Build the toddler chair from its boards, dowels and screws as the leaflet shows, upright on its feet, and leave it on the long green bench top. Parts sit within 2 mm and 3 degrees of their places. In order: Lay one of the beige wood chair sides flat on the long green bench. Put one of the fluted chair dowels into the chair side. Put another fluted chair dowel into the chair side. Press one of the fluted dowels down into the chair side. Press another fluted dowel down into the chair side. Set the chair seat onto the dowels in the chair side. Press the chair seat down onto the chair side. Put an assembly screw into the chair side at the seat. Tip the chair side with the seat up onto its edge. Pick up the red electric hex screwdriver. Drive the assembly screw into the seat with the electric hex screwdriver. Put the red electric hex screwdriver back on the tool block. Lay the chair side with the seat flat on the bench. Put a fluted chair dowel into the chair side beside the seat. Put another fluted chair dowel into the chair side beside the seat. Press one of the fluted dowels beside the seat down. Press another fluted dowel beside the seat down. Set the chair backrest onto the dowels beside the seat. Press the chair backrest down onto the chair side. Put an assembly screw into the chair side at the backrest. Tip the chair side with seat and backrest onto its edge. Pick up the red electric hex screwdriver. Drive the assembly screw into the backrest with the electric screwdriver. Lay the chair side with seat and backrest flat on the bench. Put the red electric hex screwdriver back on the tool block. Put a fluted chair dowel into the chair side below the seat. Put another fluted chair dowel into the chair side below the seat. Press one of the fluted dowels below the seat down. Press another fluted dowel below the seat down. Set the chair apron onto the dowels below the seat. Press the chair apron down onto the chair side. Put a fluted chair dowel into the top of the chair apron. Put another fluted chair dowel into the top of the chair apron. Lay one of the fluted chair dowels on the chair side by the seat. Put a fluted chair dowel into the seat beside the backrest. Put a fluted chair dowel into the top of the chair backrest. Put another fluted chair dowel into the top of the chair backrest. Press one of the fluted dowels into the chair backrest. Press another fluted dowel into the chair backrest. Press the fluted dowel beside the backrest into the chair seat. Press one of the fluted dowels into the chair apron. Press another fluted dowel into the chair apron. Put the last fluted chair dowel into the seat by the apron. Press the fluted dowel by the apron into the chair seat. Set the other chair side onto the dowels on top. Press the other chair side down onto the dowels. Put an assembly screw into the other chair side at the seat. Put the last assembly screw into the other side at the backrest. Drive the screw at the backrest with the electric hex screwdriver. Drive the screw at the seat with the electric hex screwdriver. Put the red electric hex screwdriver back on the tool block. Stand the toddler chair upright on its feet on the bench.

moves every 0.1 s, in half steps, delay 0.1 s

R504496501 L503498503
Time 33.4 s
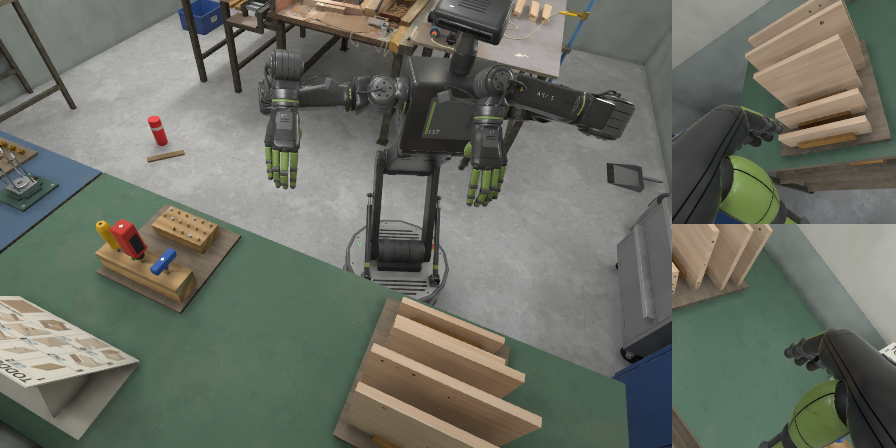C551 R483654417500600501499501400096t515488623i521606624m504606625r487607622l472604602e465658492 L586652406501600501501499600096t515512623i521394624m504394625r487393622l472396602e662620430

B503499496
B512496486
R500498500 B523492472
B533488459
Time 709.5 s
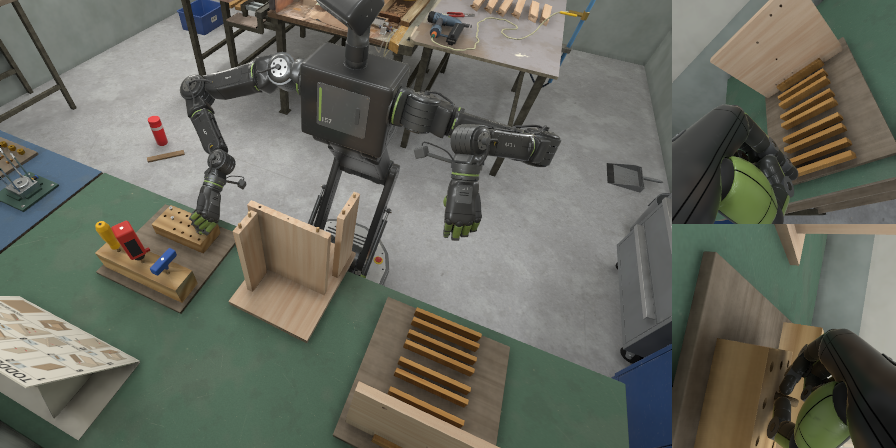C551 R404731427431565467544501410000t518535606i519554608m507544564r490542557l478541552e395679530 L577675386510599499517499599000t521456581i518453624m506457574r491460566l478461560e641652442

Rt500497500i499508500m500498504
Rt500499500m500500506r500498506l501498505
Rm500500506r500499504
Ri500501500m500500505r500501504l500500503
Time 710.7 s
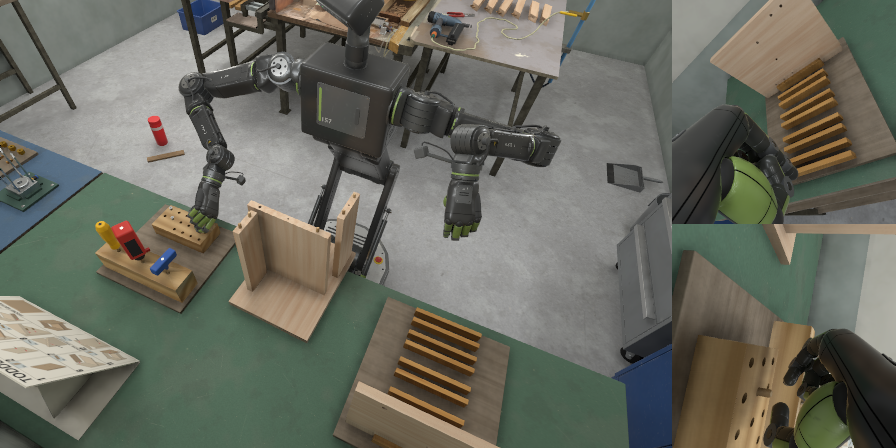C551 R404725427431565467544500410009t518530606i518564608m507544574r490540566l478539559e395677531 L577675386510599499517499599000t521456581i518453624m506457574r491460566l478461560e641652442

hold
hold
hold
R500498500
hold
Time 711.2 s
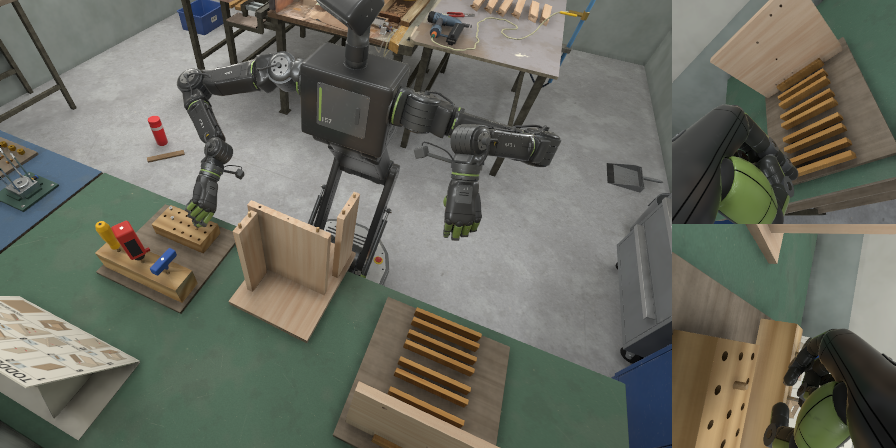C551 R404720427431565467544501410009t518530606i518564608m507544574r490540566l478539559e394674531 L577675386510599499517499599000t521456581i518453624m506457574r491460566l478461560e641652442

Rt500497505i499504506
R499498502t500486514i497516515
Rt500473518i497531516
Rt500467511i499534507
Rt499474502i501522500
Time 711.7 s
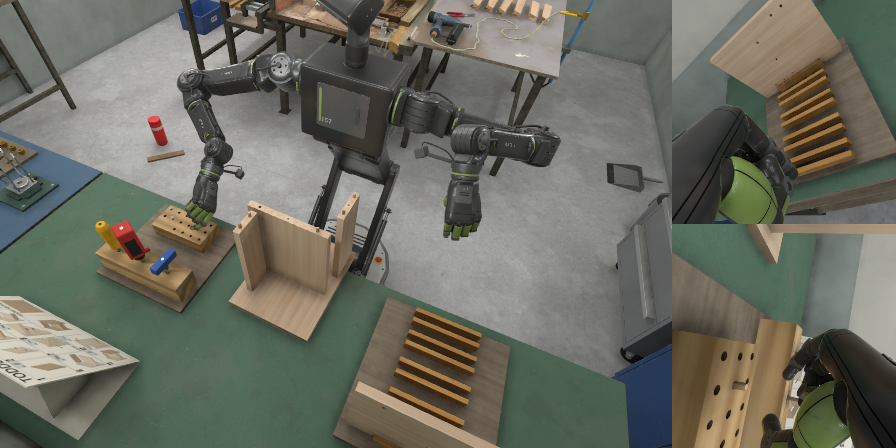C551 R404720427431565467544501410033t518515621i514583624m507544574r490540566l478539559e394674531 L577675386510599499517499599000t521456581i518453624m506457574r491460566l478461560e641652442

Rt497486499
Rt497493499i500503500
hold
hold
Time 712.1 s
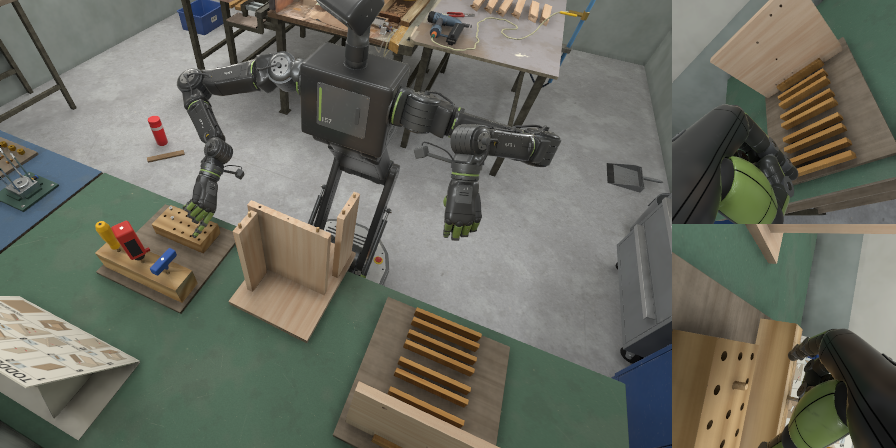C551 R404720427431565467544501410071t515489623i515606624m507544574r490540566l478539559e394674531 L577675386510599499517499599000t521456581i518453624m506457574r491460566l478461560e641652442

R499500502504502489500t500509501i500495501
R499500502510504476500t500516501i500488501
R497498501512504470500t500514501i500488501
R499498502514504471500t500512500i500492499
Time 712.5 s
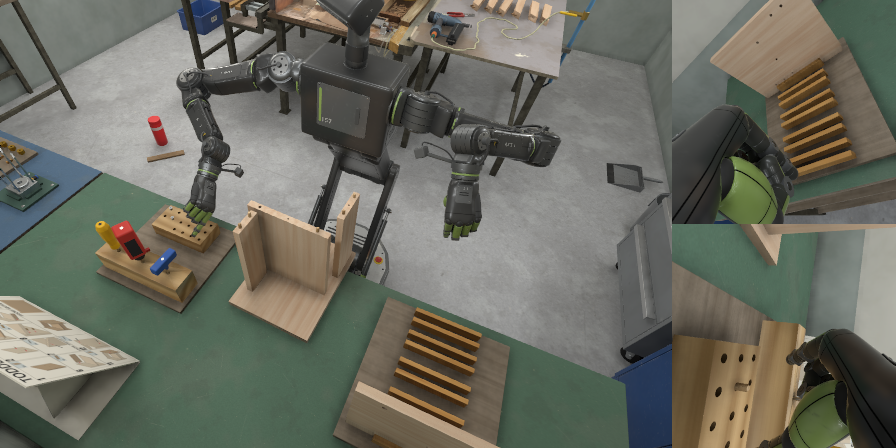C551 R404720427435570470543500410063t515494624i515600626m507544574r490540566l478539559e394673531 L577675386510599499517499599000t521456581i518453624m506457574r491460566l478461560e641652442

R499500504514506471500t500513500i500491499
R499502504514506471500t500513500i500490500
R499500502512504470500t500511500i500488500
R499500502512504470500t500509500i500488500
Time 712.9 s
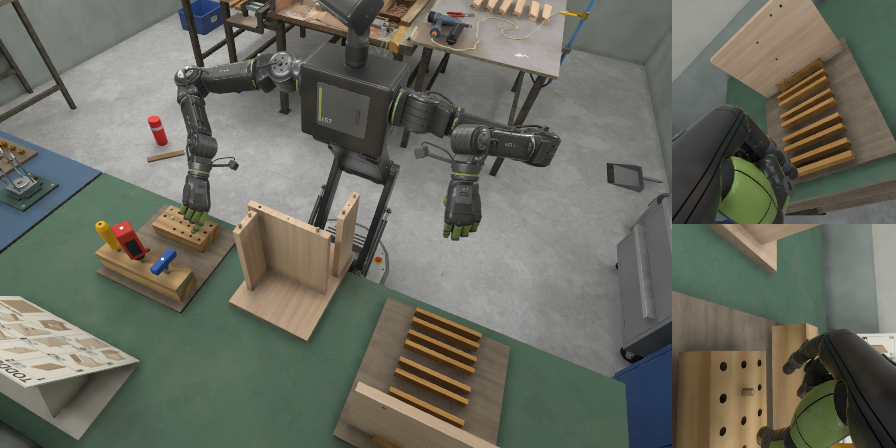C551 R404722428453586481539500408035t515514625i515584625m507544574r490540566l478539559e393671530 L577675386510599499517499599000t521456581i518453624m506457574r491460566l478461560e641652442

R497502503513504468500t500508500i500488500
R497502501513504473500t500509500i500488500
R499500502507504483500t500509500i500492500
R501498503502502494500t500504499i500495499m500500499r500500499
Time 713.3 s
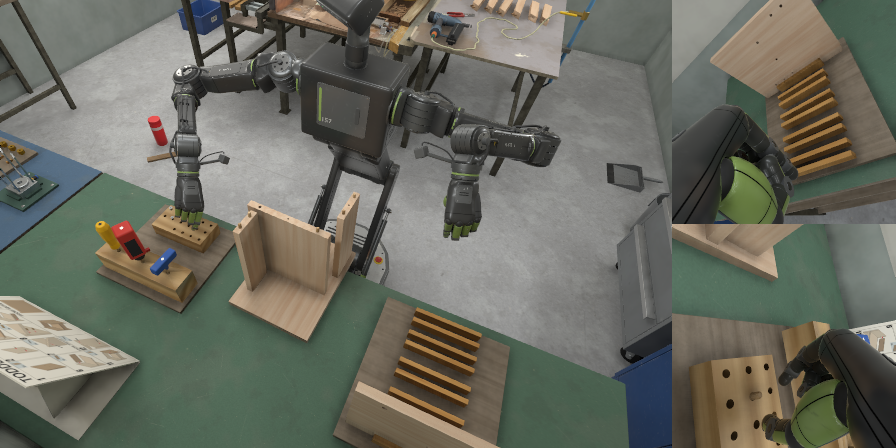C551 R405722428473596490536500407017t515524625i515569626m507544574r490540566l478539559e393669528 L577675386510599499517499599000t521456581i518453624m506457574r491460566l478461560e641652442

R501498503501500498500t500503500i500497500m499500500r500500501
Rt500502499i500496499r501500500
R499498502t501504499i501495499m500500497r500500498l501500498
Rt500501500i500499500m500500501r500500499l501500500
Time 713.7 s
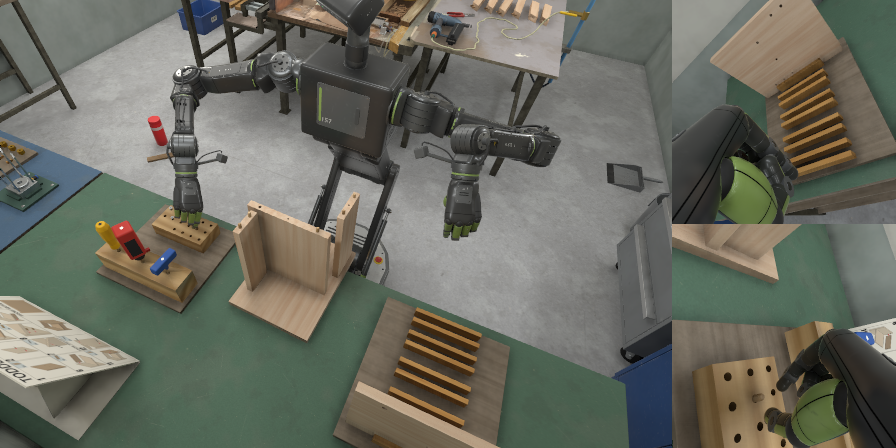C551 R405722428476597491536500407008t515530624i515563625m506544574r490540566l478539559e393669528 L577675386510599499517499599000t521456581i518453624m506457574r491460566l478461560e641652442

Rt500504499i500497499m500500499r500500499l500500499
Rt500499500i500501500m500500502r500500501l500500501
Rt500503499i500497499m500500499r500500499l500500499
Rt500499501i500502501m500500501r500500501l500500501
Rt500503500i500498500m500500498r500500499l500500499
Rm500500497r500500497l500500498
Rt500498501i499502501m500500501r500500501l500500501
hold
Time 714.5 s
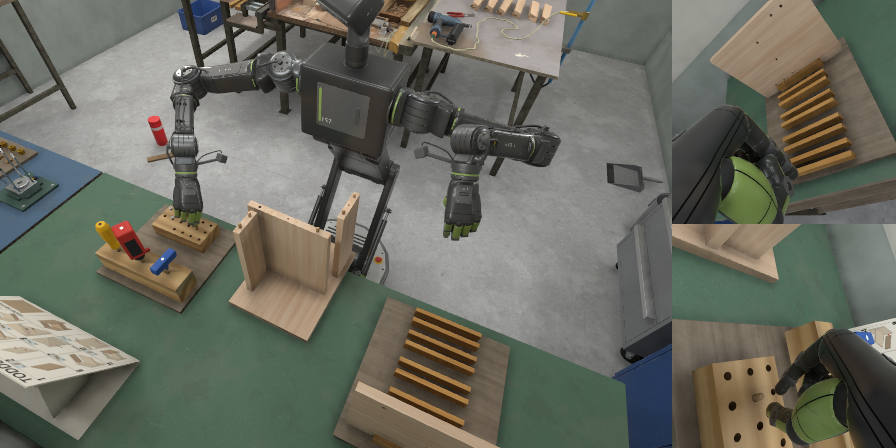C551 R405722428476597491536500407001t515535623i516559624m506544571r490540563l478539557e393669528 L577675386510599499517499599000t521456581i518453624m506457574r491460566l478461560e641652442

Rr500500502
Ri500501500r500500501
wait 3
R503496503
R507496503
R506496502
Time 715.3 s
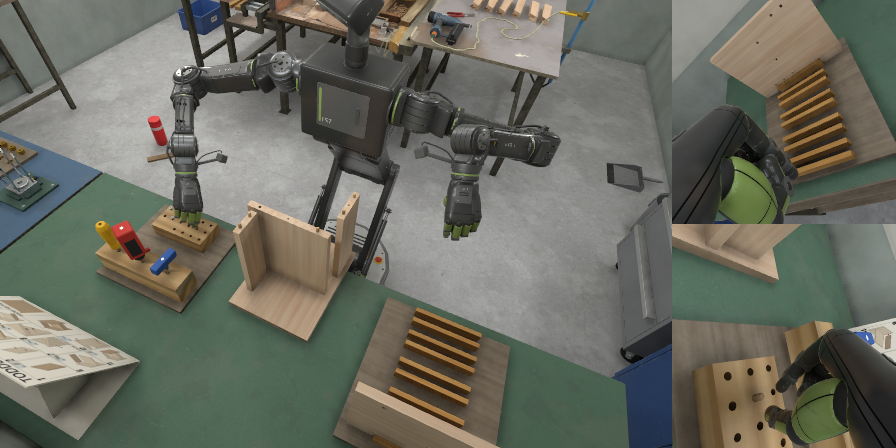C551 R405722428476597491536500407006t515532625i515562626m506544574r490540566l478539559e393669528 L577675386510599499517499599000t521456581i518453624m506457574r491460566l478461560e641652442

hold
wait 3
R501498503
R500498504
hold
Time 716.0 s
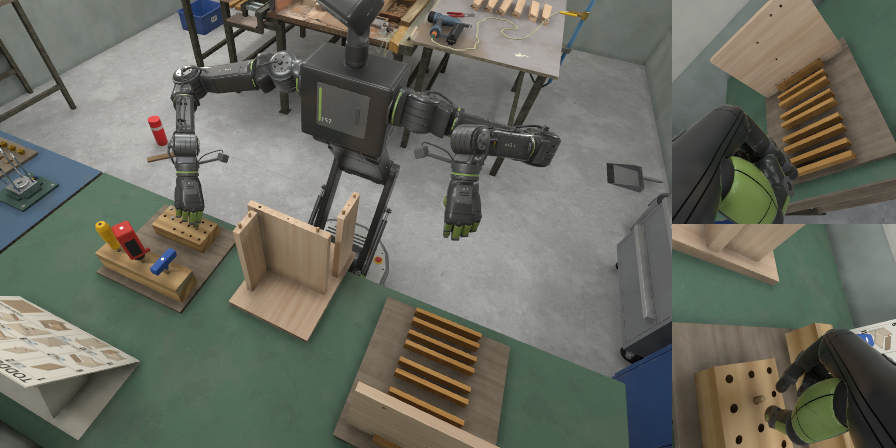C551 R406722429476597491536500407006t515532625i515562626m506544574r490540566l478539559e393669528 L577675386510599499517499599000t521456581i518453624m506457574r491460566l478461560e641652442

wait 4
R500500500
hold
hold
hold
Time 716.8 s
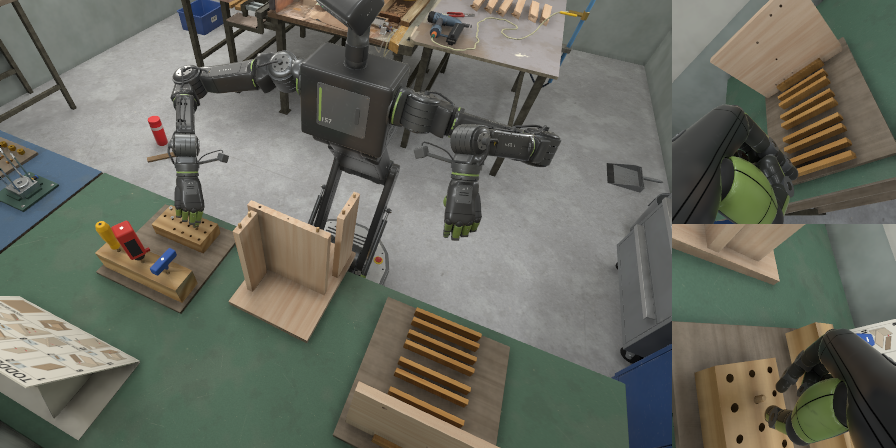C551 R406722429476597491536500407006t515532625i515562626m506544574r490540566l478539559e393669528 L577675386510599499517499599000t521456581i518453624m506457574r491460566l478461560e641652442

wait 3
R500512500
R500524500
R502528501
R501522503
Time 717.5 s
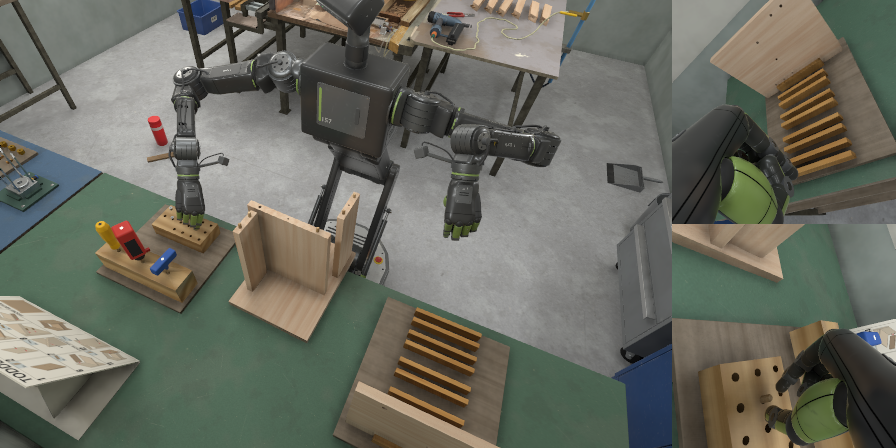C551 R406726428476597491536500407006t515532625i515562626m506544574r490540566l478539559e393670528 L577675386510599499517499599000t521456581i518453624m506457574r491460566l478461560e641652442

R499512502
hold
hold
hold
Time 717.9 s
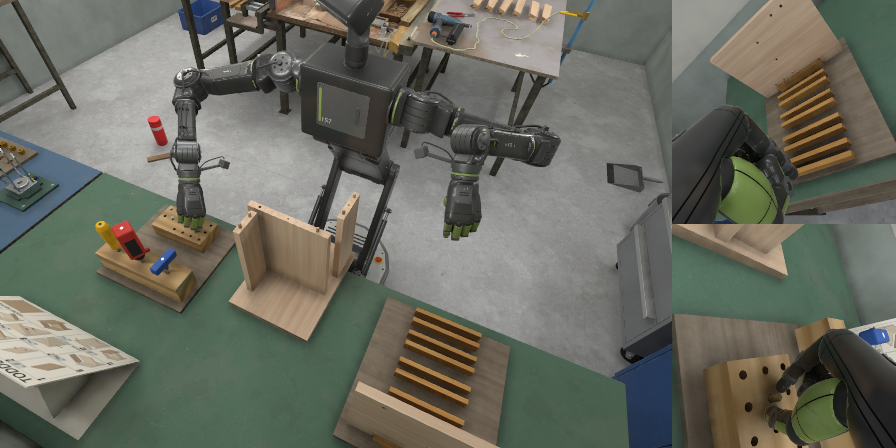C551 R406728428476597491536500407006t515532625i515562626m506544574r490540566l478539559e393671527 L577675386510599499517499599000t521456581i518453624m506457574r491460566l478461560e641652442

hold
hold
Rt500506500i501495500
hold
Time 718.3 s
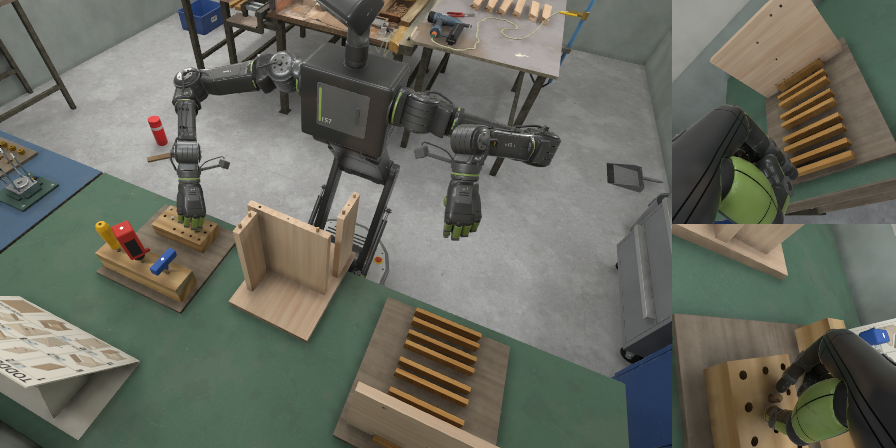C551 R406728428476597491536500407006t515532625i516562626m506544574r490540566l478539559e393671527 L577675386510599499517499599000t521456581i518453624m506457574r491460566l478461560e641652442

Rt500506500i500494500
Rt500506500i500494500
Rt500502499i500498499
Rt501506497i501494497m500500499r500500498l501500499
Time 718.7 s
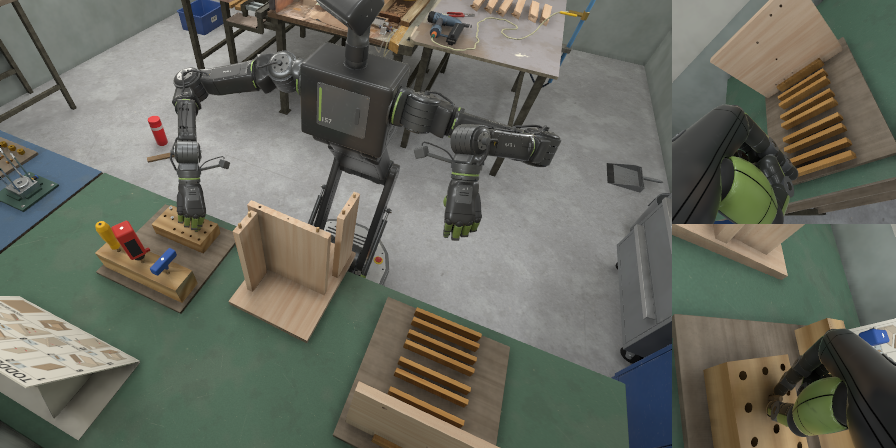C551 R406728428476597491536500407000t515537625i516557627m506544574r490540566l478539559e393671527 L577675386510599499517499599000t521456581i518453624m506457574r491460566l478461560e641652442

Rt501507497m500500497r500500497l501500497
Ri501494498r500500497
Rm500500497r500500497l500500498
Rm500500497r500500497l500500498
hold
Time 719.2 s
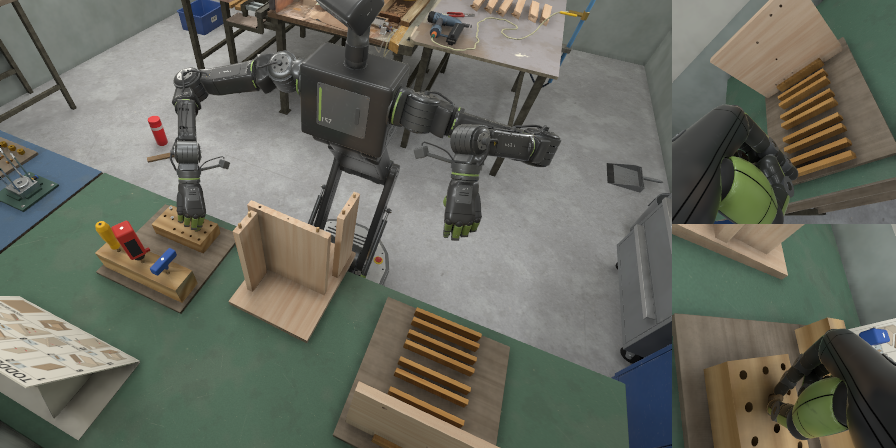C551 R406728428476597491536500407000t515538624i516557625m506544571r490540563l479539557e393671527 L577675386510599499517499599000t521456581i518453624m506457574r491460566l478461560e641652442

Rm500500497r500501498l500501498
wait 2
Rm500500499r499501499
hold
R502496501
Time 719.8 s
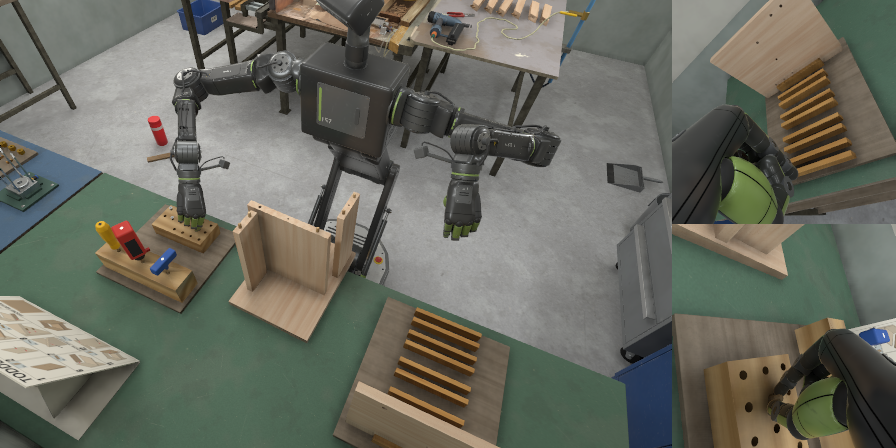C551 R406728428476597491536500407000t515538624i516557625m506544567r490541559l478541554e393671527 L577675386510599499517499599000t521456581i518453624m506457574r491460566l478461560e641652442

R502490501
R499486502
hold
hold
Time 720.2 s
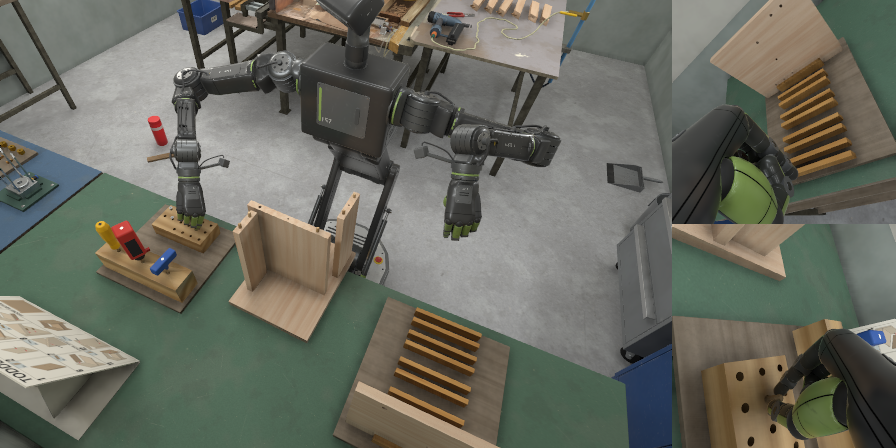C551 R406727428476597491536500407000t515538624i516557625m506544567r490541559l478541554e393671527 L577675386510599499517499599000t521456581i518453624m506457574r491460566l478461560e641652442

hold
R502478501t501510497i502490497m500500499r500501499l500500499
R502458501t501511497i502489497m500501497r500501498l500501498
R510444496m500500497r500501498
